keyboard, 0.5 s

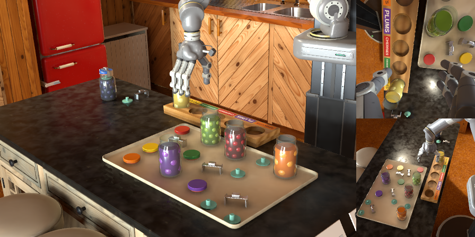R 30 637 1874, 0 100 0, -68 0 -73, 120, tips 0 -72 176, 30 70 178, 0 71 179, -30 70 178. Base. Camera 816, -2 38 92, 100 5 0

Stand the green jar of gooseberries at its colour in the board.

> d37 r2 s113 e1
